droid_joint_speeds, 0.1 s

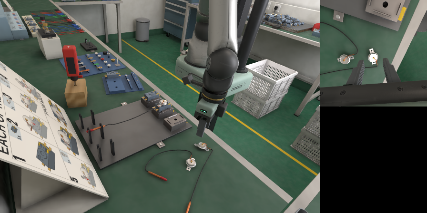R joints -34 33 16 112 -14 38 -53, 362 349 79, 0 0 -100, -92 -38 1, 39. Torso joints 465. Base. Camera 772 632 503, -50 -63 -60, -82 57 8

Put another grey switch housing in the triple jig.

[-0.13, 0.19, -0.09, 0.05, -0.18, -0.31, 0.07, 0.64, 0.000, 0.000, 0.000, 0.00]
